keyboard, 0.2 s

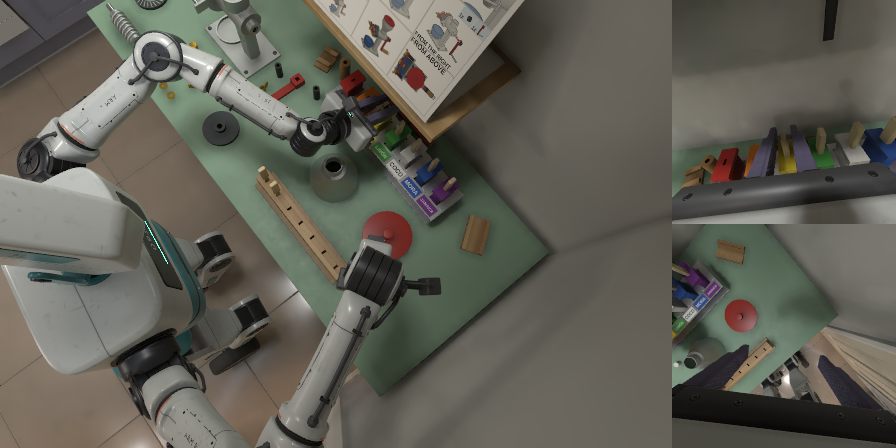R 48 804 63, 0 100 0, -23 0 -97, 128. L 126 922 505, 70 47 54, 61 0 -79, 24. Camera 1063, 0 97 23, 100 0 0

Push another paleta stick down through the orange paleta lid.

L> a1 r22 s1
